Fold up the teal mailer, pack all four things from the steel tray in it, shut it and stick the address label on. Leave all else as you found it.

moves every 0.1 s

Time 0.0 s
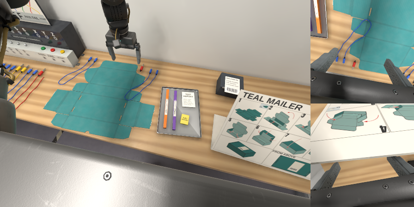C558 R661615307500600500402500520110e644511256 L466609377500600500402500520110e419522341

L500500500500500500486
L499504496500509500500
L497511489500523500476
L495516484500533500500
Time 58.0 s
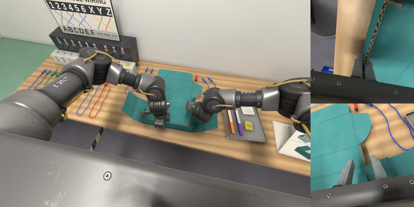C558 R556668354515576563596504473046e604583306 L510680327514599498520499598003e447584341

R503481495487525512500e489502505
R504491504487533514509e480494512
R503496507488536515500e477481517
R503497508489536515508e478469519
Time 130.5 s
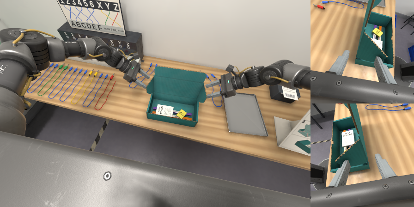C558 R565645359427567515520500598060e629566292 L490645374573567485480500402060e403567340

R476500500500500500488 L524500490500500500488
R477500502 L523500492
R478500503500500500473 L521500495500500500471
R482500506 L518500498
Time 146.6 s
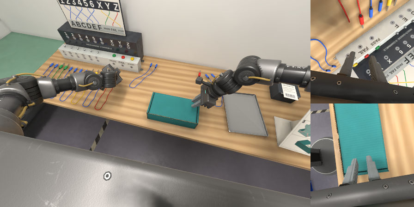C558 R548652344459591511518496598021e620561301 L437656408489557581443429542034e386593321

hold
R500501501
hold
hold
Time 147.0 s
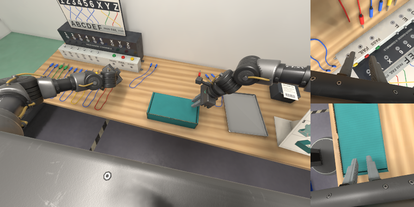C558 R548652344459591511518497598021e620561301 L437656408489557581443429542034e386593321

hold
B500500498
B501500493
B503500484
R501500500 B506500475
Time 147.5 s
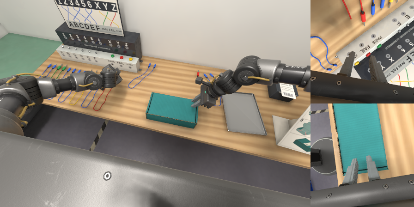C558 R549652344459591511518496598021e620561301 L437656408489557581443429542034e386594321

R502501500 L502500501 B508500467
R503501500 B509500459
L502500501 B510500451
B512499445
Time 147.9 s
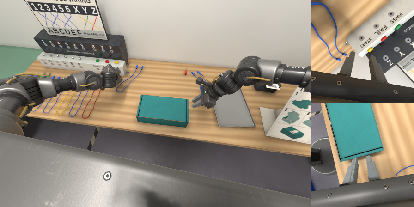C558 R549652344459591511518497598021e622561299 L437657408489557581443429542034e388594323

B513499439
L502500500 B515499433
R501500500 B516499429
B517499424
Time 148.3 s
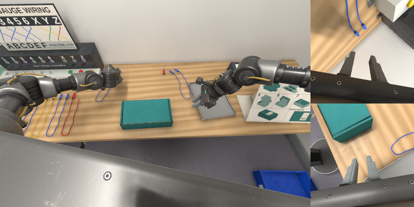C558 R549652344459591511518496598021e620561301 L438657408489557581443429542034e387594321

B517499420
B518498417
L501499499 B519498414
B519498415
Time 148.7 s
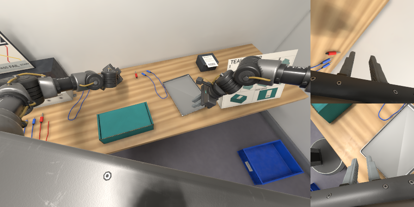C558 R549652344459591511518496598021e623561298 L438657408489557581443429542034e390594325

R501500500 B519498415
B519498416
B518498417
B518498418
